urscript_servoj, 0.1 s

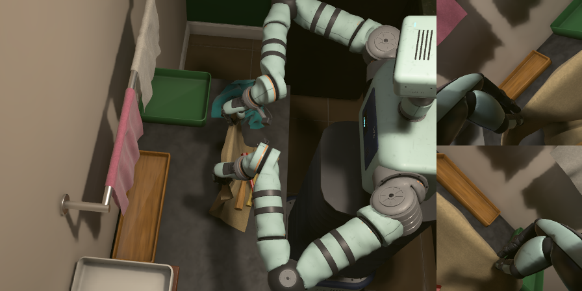R joints 82 48 -74 121 84 -105 126, 449 -71 211, 1 2 -100, 100 -2 1, 0, tips 12 28 104, 18 40 105, 3 41 104. L joints 65 51 -55 123 82 -111 113, 455 118 209, 0 -2 -100, -100 1 0, 0, tips 12 -26 105, 17 -39 104, 3 -37 105. Torso joints 332. Base. Camera 439 671 1471, 3 -46 -89, -100 -9 2
servoj([1.4392, 0.8433, -1.2938, 2.1139, 1.4608, -1.8277, 2.2041]) # right
rq_move(255) # right
set_thumb([0.012, 0.028, 0.104]) # right
set_index([0.018, 0.040, 0.105]) # right
set_middle([0.003, 0.041, 0.104]) # right
servoj([1.1278, 0.8980, -0.9663, 2.1523, 1.4329, -1.9451, 1.9800]) # left
rq_move(255) # left
set_thumb([0.012, -0.026, 0.105]) # left
set_index([0.017, -0.039, 0.104]) # left
set_middle([0.003, -0.037, 0.105]) # left
set_torso([0.332])
set_base([0.000, 0.000, 0.0000])

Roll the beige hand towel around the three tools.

servoj([1.4320, 0.8397, -1.2938, 2.1027, 1.4496, -1.8197, 2.1924]) # right
set_thumb([0.014, 0.046, 0.098]) # right
set_index([0.016, 0.028, 0.099]) # right
set_middle([0.004, 0.038, 0.103]) # right
servoj([1.1212, 0.8988, -0.9699, 2.1603, 1.4255, -1.9454, 1.9858]) # left
set_thumb([0.014, -0.046, 0.099]) # left
set_index([0.016, -0.028, 0.099]) # left
set_middle([0.004, -0.034, 0.103]) # left
